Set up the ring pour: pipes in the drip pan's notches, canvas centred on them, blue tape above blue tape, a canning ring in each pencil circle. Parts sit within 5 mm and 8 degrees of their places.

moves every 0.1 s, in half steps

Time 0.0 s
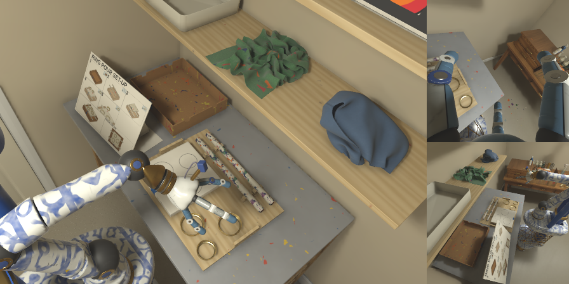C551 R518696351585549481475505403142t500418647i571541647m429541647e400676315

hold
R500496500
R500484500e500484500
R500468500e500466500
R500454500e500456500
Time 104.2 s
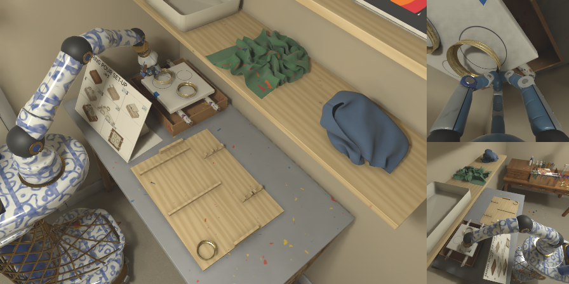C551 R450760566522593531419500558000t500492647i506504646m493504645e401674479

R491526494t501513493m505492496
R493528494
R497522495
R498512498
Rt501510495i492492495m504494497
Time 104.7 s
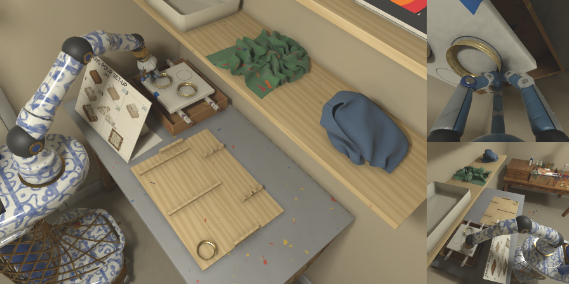C551 R449766565522593531419500558000t500492647i506504646m493504646e401674480

Rt500503498i497497498m501498499
R500498500t500499500i501500500m499500500
Rt500499500i501501500m499501500
R500498500t500499500i502501500m498501500
Rt500498500i502501500m498501500
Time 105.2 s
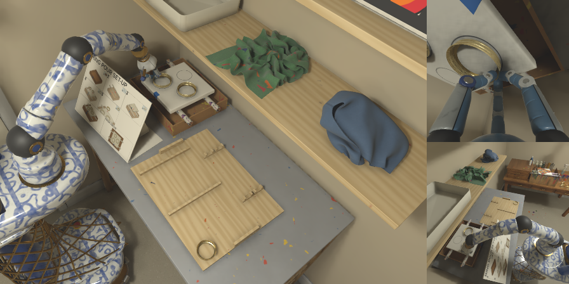C551 R449766565522593531419500558003t500490647i508505646m492505646e401674480

Rt500494499i505502500m495502500
Rt500494499i506503500m494503500
hold
Rt500498500
hold
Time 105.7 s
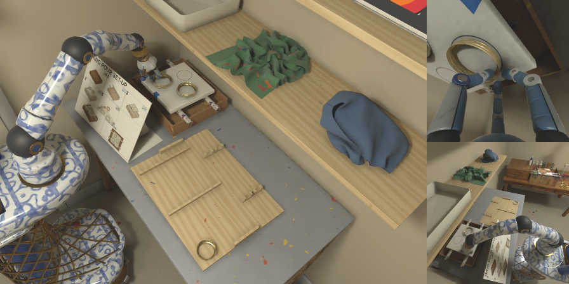C551 R449766565522593531419500558017t500483646i514509646m485509646e401674480

R500498500i501500500
R500496500
R500494500
R500494500
hold
R500498500
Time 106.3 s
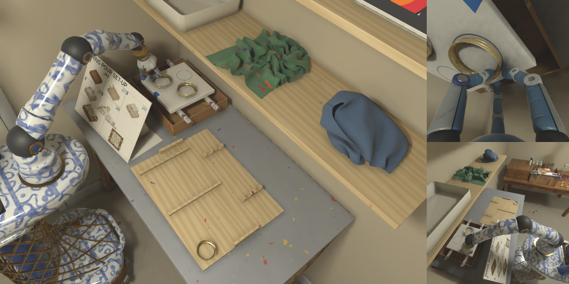C551 R449765565522593531419500558018t500483646i514508646m485509646e401674480

hold
hold
R500474498t500497500i503502500m497501500
R503450497
R509444486500502500500
R519458471500506500500
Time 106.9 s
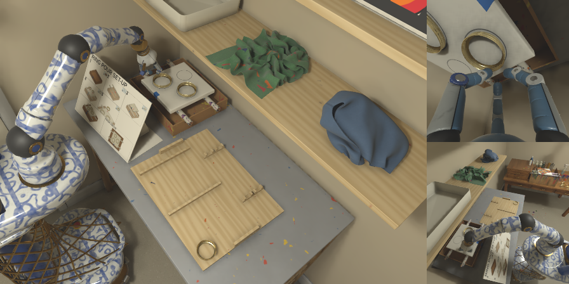C551 R450756563523592531419500559023t500480646i517510646m483510646e400671477

R535478450500512500500
R548492433500516498500
R557500418501518496500
R560504413501520496500
R563504409498522498500
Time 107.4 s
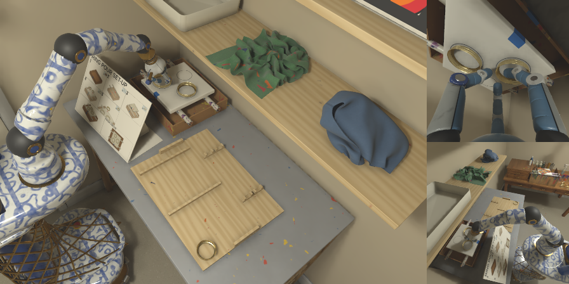C551 R464755544529592528430501571024t500480646i517510646m482510646e402664468

R563504407498522498500
R563504407500522498500
R563502409501522496500
R562504411499522496500
R562504411499522496500
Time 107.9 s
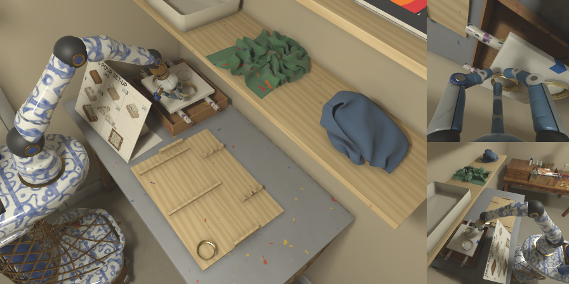C551 R481756520537591521445503584024t500480646i517510646m482510646e405660460

R563504409501522496500
R561504407500522498500
R559504407500522498500e513500480
R556506404501522496500
R548506402501522496500
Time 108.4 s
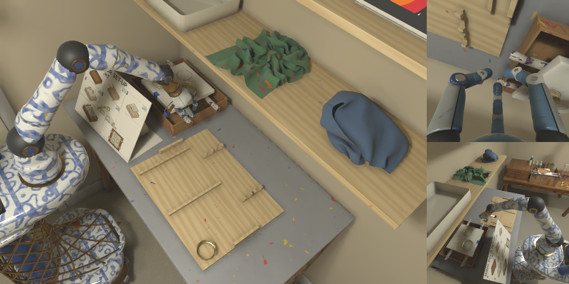C551 R497757495543589515463503593024t500480646i517510646m482510646e409660453

R545506399501522496500
R539508396499522496500
R535510397498520498500
R527512393500520498500
R524514393501520496500
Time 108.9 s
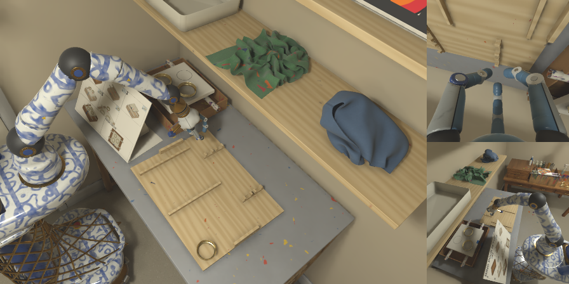C551 R507760468547588506481503598024t500480646i517510646m482510646e413659445

R518514391501520496500
R513514392500520498500
R509514392500518498500
R510514390499518496500
R507514391499518496500
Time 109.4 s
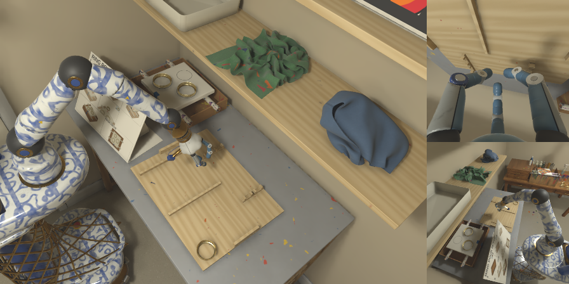C551 R511764439550587499498503600024t500480646i517510646m482510646e416659435

R507516393500518498500
R508516389500520498500
R508516389500520498500
R507516391500518498500
R507516391501518496500
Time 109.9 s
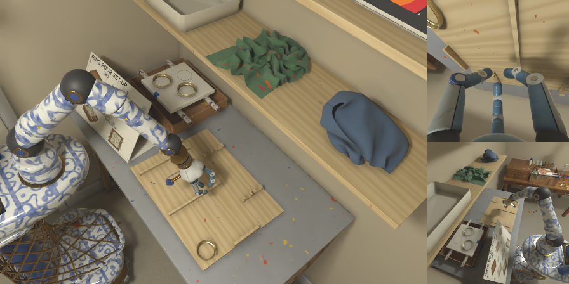C551 R513768410551586491515502599024t500480646i517510646m482510646e419661423

R508516389501518496500
R509514393500518498500
R509514392498520498500
R509516393499518496500
R510520398501518496500
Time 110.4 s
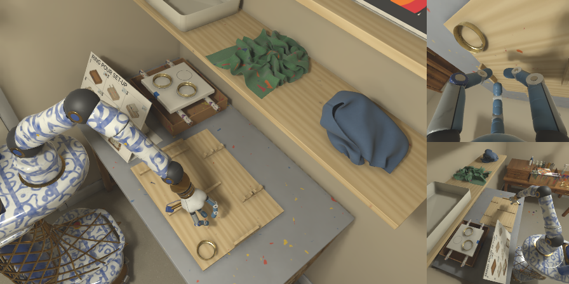C551 R516772381551584483531501595024t500480646i517510646m482510646e424667410

R514524409500516498500
R516530438498510498500
R517530467498504498500
R511518486
hold
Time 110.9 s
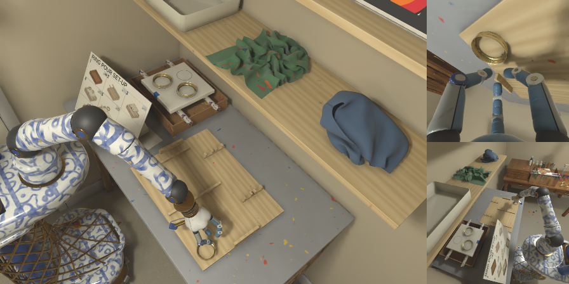C551 R520779369550584480537500593024t500480646i517510646m482510646e428675403

R500500500
hold
hold
R500500500
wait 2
R498520502
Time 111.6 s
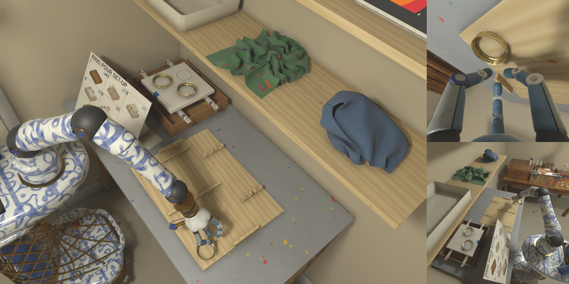C551 R520779369551584479537500593024t500480646i517510646m482510646e428675403

R497538505
R497542505
R498532502t500502500i498499500m502500500
R498520500t500505500i496498500m504498500
R500510500
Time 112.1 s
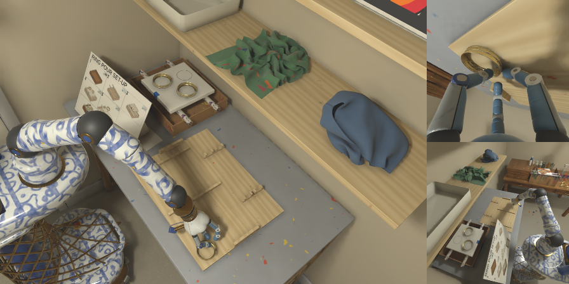C551 R519787369550584479537500593019t500483646i515509646m485509646e431679402

R500504502t500505500i496497500m503498500
R500504502t500505500i496497500m504498500
R500504500t500505500i496497500
R500504500t500505500i496498500m504498500
R500502500t500505500i496498500m504498500
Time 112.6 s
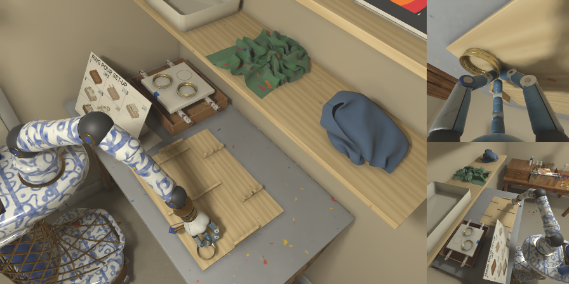C551 R519788370551584479537500593006t500491647i510506647m489506646e432680402

Rt500505500i495498500m504498500
R500502500t500500499i500499500m504497500
R500500500t500503498i496497497m503497498
R500484500t500507496i492494494m508495495
R500466500t500512494i487492492m511493492
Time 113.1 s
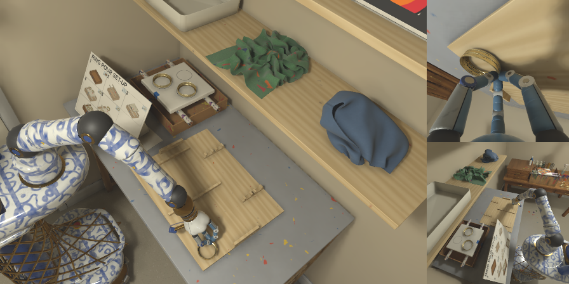C551 R519786370550584479537500593000t500492646i507505646m493505646e431679402

R500460500
R500464500i489492493m510493493
R500478500t500511494i493491494m507492494
hold
hold
hold
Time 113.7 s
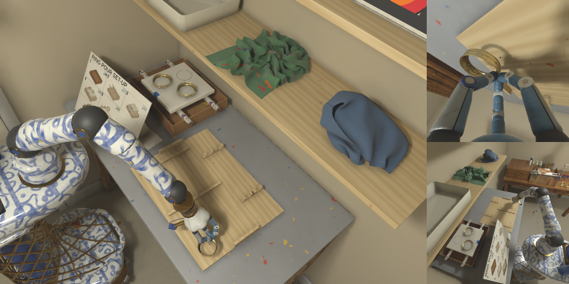C551 R519780370551584479537500593000t500493646i504505645m495505645e429675403

R499478504
R499458514502498500500i494490494m506492495
R496458538502494500500
R493472560500490500500
R491480586500486500500
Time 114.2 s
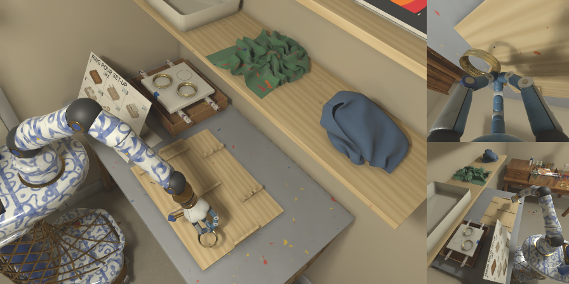C551 R518773377551584482533500594000t500492646i504504645m495505645e425670406

R490482602500484500500
R490482610500482500500
R490484612500482502500i495490495m505491495
R489484614500482502500
R488482612500482500500
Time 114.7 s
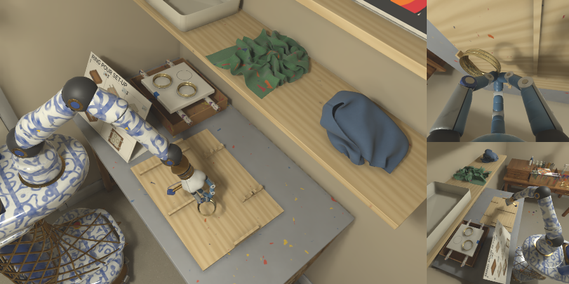C551 R515769406553584490518500598000t500492646i504504645m495504645e421663420

R488482612502482500500e482482555
R489482614502482500500t500512493i496489495e482486555
R491482615500482500500e483488551
R488484612500482500500m504491496
R488484612500482500500
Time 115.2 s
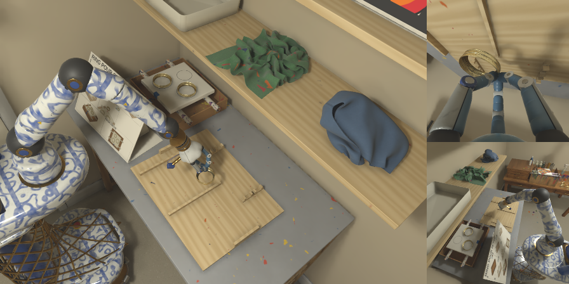C551 R512764436555584499502500600000t500492646i504504645m495504645e416659434

R490482612500482500500i497489496m503491496
R489482614500482500500
R488484612502482500500
R485484613502482500500
R484486611500480500500
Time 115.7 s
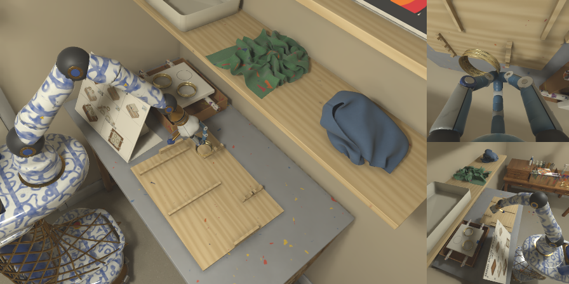C551 R508760466554584508486500599000t500492646i505504645m494504645e412658445

R480488612500480500500
R480490612500480500500
R477490614500480500500
R474492611500480500500
R472492611502478500500
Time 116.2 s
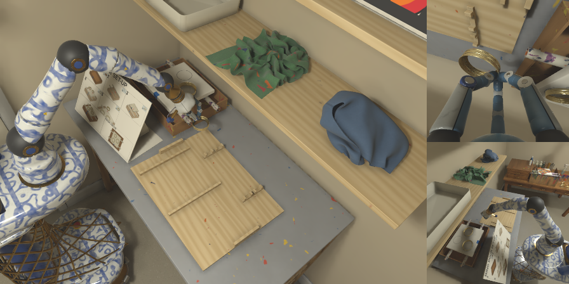C551 R502757496552584517468500595000t500492646i505504645m494504645e409660455

R470494610502478500500
R470496610502478500500
R468498610500478498500
R466496607500478498500
R464498609500476500500
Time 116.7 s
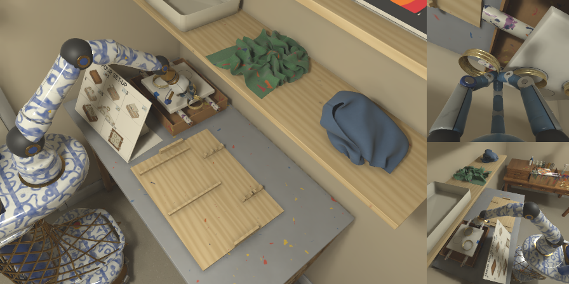C551 R493756525547584527450500587000t500492646i505504645m494504645e408665463

R466498609502476500500t500514492m502491496
R466498607502478500500
R466498609502478500500e496538544
R466498609500478498500e498544547
R466498609500478498500e503550544
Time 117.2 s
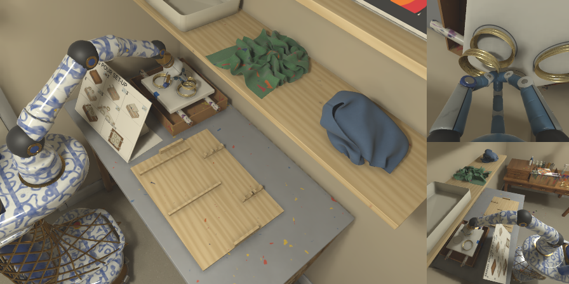C551 R483756554540584536434500575000t500492646i505504645m494504645e408674474

R469500604502478500500e507556542
R476506591502482500500e507562541
R485514577502486498500
R493520560502490498500
R501522543502492498500
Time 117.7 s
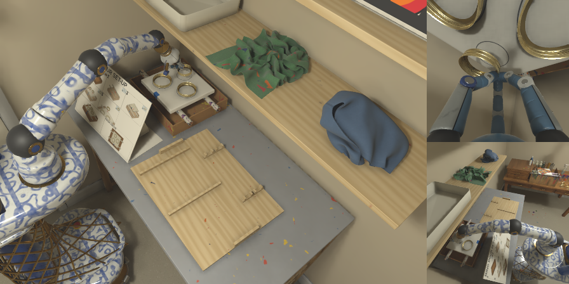C551 R478758576535584542423500564000t500492646i505504645m494504645e410691485

R503514523
R502504509
hold
R500500500
hold
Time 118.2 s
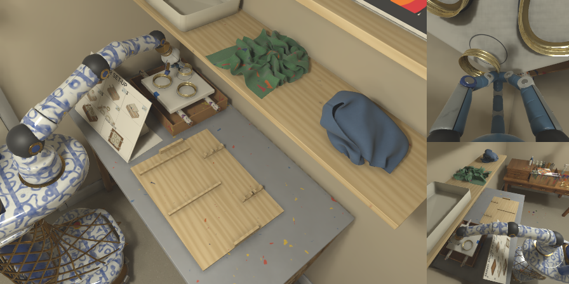C551 R478760580534584543422500563000t500492646i505504645m494504645e411696487

hold
hold
R497512497
R493526492
R495528493
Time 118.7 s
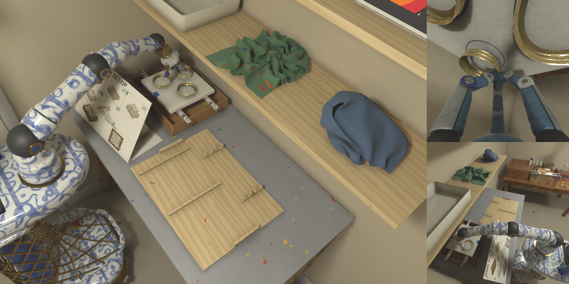C551 R477764579534583543422500563000t500492646i505504645m494504645e410695486

R497520495
R498512500
Rt500511494i497494497m503495498
R500498500t500504498i499497499m501498499
R500496500t500499500i501500500m499500500
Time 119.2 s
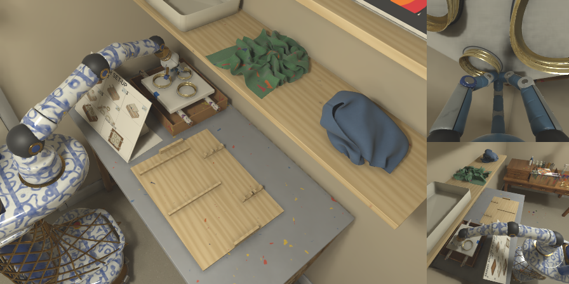C551 R477766579534583543422500563000t500491647i505504645m494505645e410695486

R500494500t500498500i501500500
R500492500t500498500i502501500m498500500
R500492500t500498500i502501500m498501500
R500492500t500495499i506503500m495503500
R500494500t500495500i507503501m495503501
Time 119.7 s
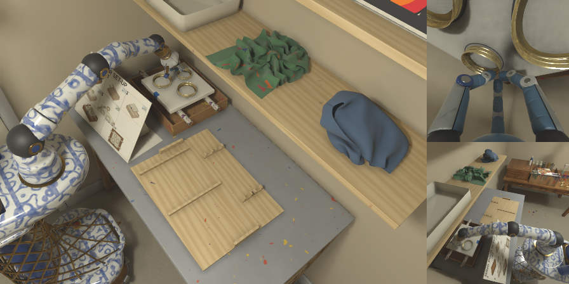C551 R477764579534584543422500563008t500486646i509506645m490506645e410695486

Rt500496500m495502501
Rm497502501
Ri502501500
R500496498
R500476498
R497456495t500497500i503501500m497501500
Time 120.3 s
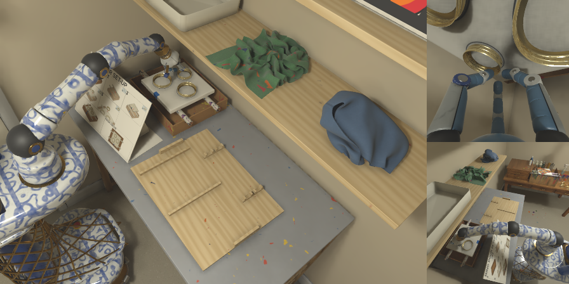C551 R477762579534583543422500563017t500483647i514509646m486508646e410694486

R487446485t500492500i507504500m492504500
R478448471t500487500i512507500m488507500
R464456449t500484500i515508500m485509500
R453462432498500502500t500483500i516509500m484509500
R452462420t500487500i512507500m488507500
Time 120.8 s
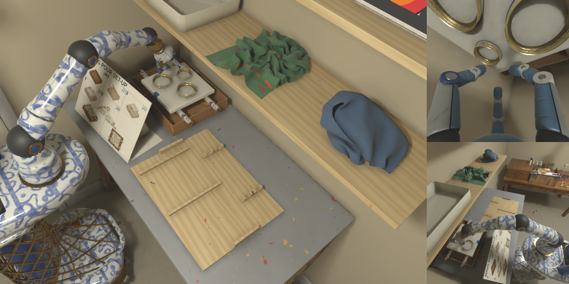C551 R470750569535583543422500563053t500465647i530517646m470517646e404674477

R457460415
R466456411
R477454409
R487454411
R491456418
